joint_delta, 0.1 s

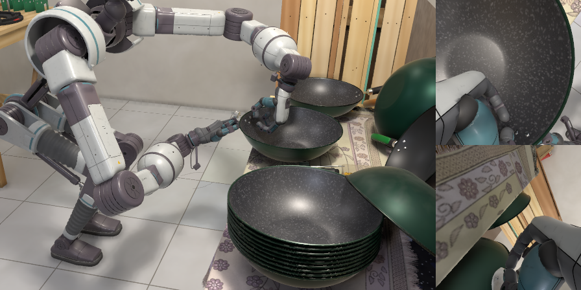R joints 76 27 -89 112 -86 -65 -2, 645 99 608, 83 -23 51, 26 97 2, 0, tips 25 47 134, 28 68 136, 9 56 79. L joints 129 31 -94 88 101 -97 37, 708 86 637, -80 23 -55, -50 24 83, 3, tips 24 -41 133, 27 -75 135, 9 -54 93. Torso joints 143. Base. Camera 923 -1478 1347, -20 87 -46, 97 23 2

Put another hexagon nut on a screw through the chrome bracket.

R499500500500500500501500t501506497i501494497m500500500 L500500500500500500500499t500500500i500500500m500500500 B500500500
